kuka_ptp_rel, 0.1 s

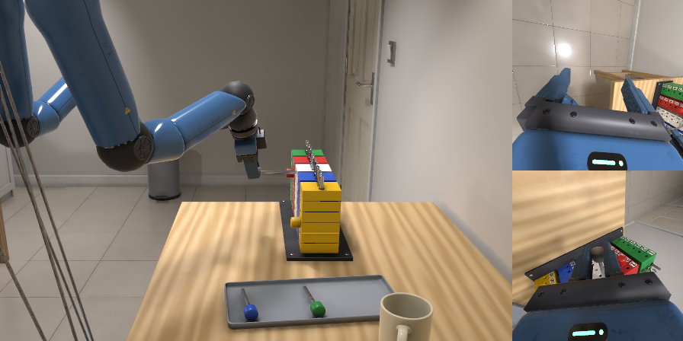R joints -21 14 90 9 -76 56, 578 6 162, 38 30 -87, 48 74 47, 23. L joints 43 -7 120 16 -89 -168, 404 432 183, 47 6 -88, 71 -63 33, 94. Torso joints 792. Base. Camera -95 -1046 529, 52 80 -28, 84 -54 0

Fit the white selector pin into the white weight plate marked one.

R: PTP_REL {A1 0.22, A2 0.15, A3 -0.26, A4 0.11, A5 0.08, A6 -0.23}
R: GRIP(14.3)
